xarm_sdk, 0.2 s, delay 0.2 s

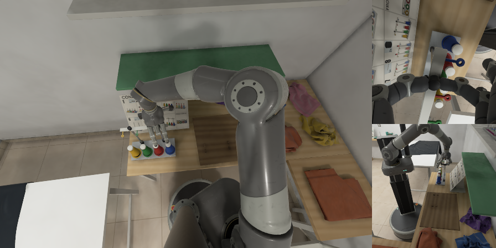R 10 574 261, -1 -3 -100, -26 -96 3, 12, tips 0 -19 153, 30 95 176, 0 17 156, -30 96 176. Base. Head 59 64. Camera -28 207 977, 23 38 -90, 86 -52 0
arm.set_servo_cartesian([10.4, 574.2, 261.2, 178.2, 0.4, -15.4])
arm.set_gripper_position(67)
arm.move_thumb(0.0, -18.8, 152.9)
arm.move_index(30.3, 94.8, 176.1)
arm.move_middle(0.0, 16.5, 155.5)
arm.move_ring(-30.3, 95.9, 176.1)
base.move(0.0, 0.0, 0.0)
head.move(58.9, 64.1)

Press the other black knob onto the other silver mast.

arm.set_servo_cartesian([11.7, 573.1, 275.5, 177.7, 0.3, -15.3])
arm.set_gripper_position(1)
arm.move_thumb(0.0, -11.8, 152.9)
arm.move_index(30.3, 94.9, 176.1)
arm.move_middle(0.0, 2.3, 152.3)
arm.move_ring(-30.3, 94.6, 176.8)
head.move(58.7, 64.1)
